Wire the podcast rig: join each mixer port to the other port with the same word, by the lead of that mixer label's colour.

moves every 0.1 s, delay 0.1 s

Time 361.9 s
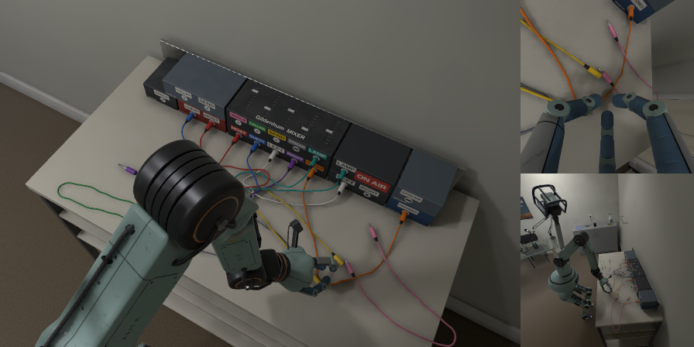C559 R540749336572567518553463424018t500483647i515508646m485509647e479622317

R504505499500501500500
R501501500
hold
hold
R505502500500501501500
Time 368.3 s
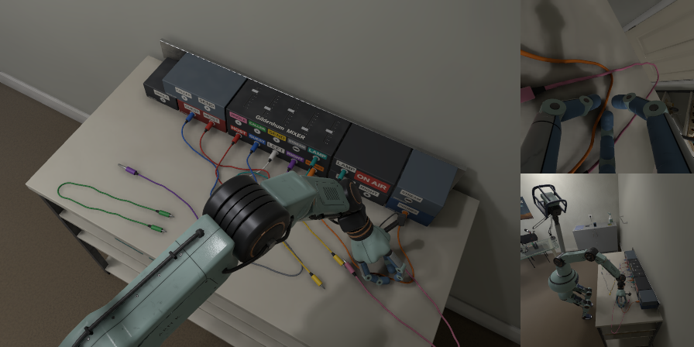C559 R580759339557570458477464409014t500483644i512507644m488507644e495656326

Rt500497502i507504503m494503503
Rt500496503m493504504
R500497500
R499494500
R499488501t500498501
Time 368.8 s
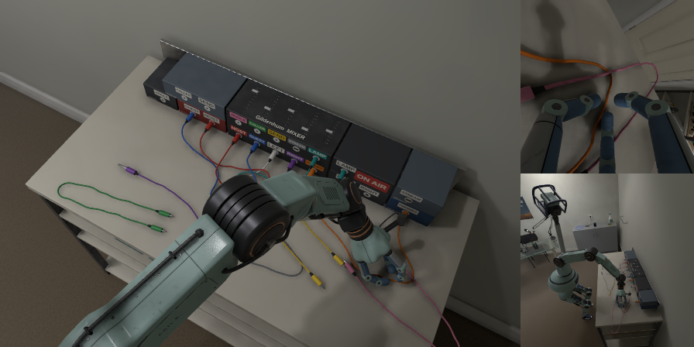C559 R580758339557570458477464410023t500481646i517510646m483510646e495656326

R498481502t500501500i500500501
R494477504500501500500t500501500i499500500
R488477508499503499500
R479480514498505498500
R470487519497506497500
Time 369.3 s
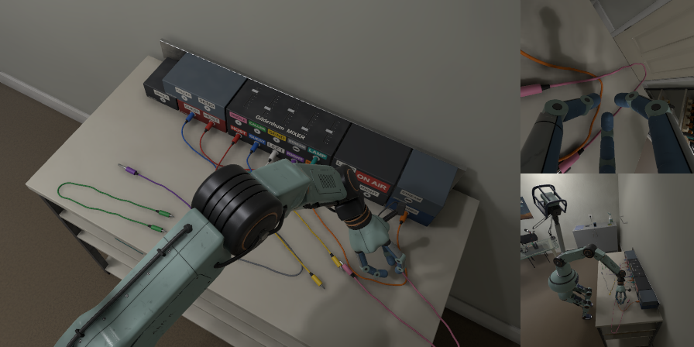C559 R576748341557569456474464410023t500481647i517510646m483510647e492649326

R463494523496507496500
R459498525496508496500
R459501526496509496500
R459503526496509496500
R464506522496508497500
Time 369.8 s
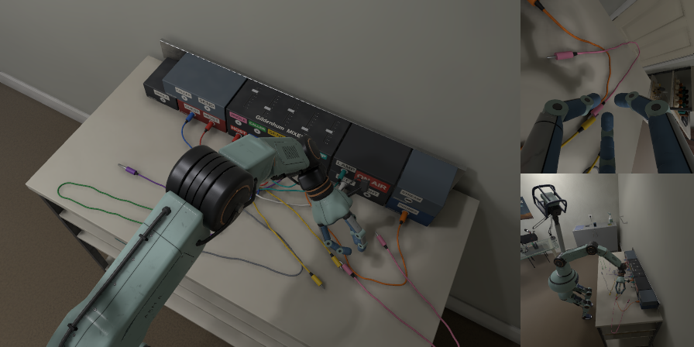C559 R555745353554562443459461418022t500481647i517510646m483510647e482650335

R472510517497506498500
R482512511498504498500
R491512505498502499500
R497508501
hold
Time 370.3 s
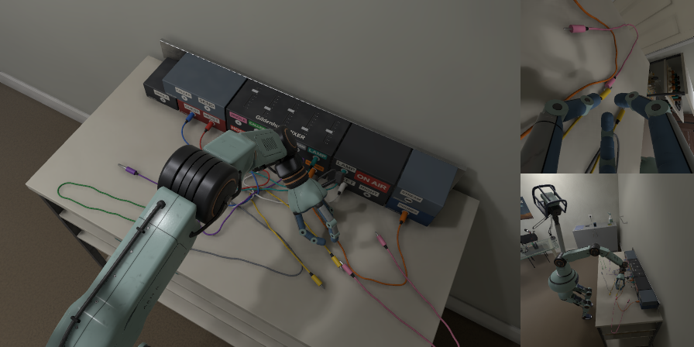C559 R543750360552557436451459423022t500481647i517510646m483510647e476660342

hold
R501501499
R503503495500502500500
R506505489500505500500
R509509483501507500500
R511512479501508500500
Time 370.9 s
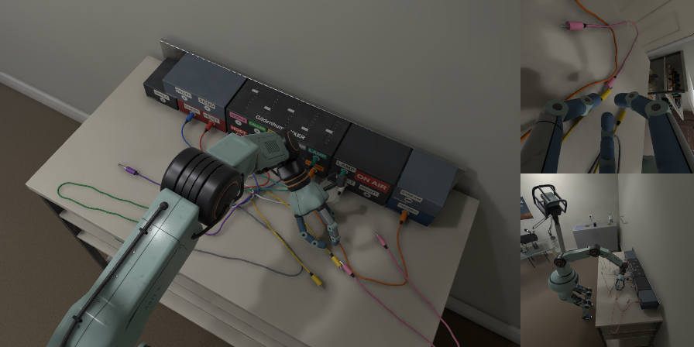C559 R544752357549557435448459425022t500481647i517510646m483510647e477662342

R508514484500506500500
R505514490
R502511496500501500500
R501508498t500505500i496497500m504497500
R501506499
